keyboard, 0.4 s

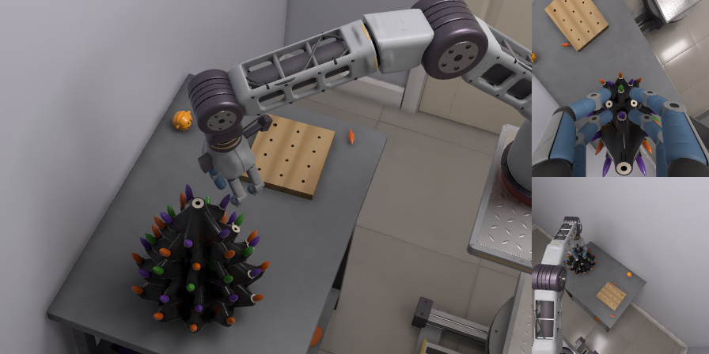R 3 1260 948, 15 98 11, 60 0 -80, 26, tips 18 -21 146, 18 21 147, -18 20 147, -18 -20 146. Camera 1545, 4 79 61, 100 -4 0

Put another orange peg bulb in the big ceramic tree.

> d8 w31 i2 e23 j2 x2
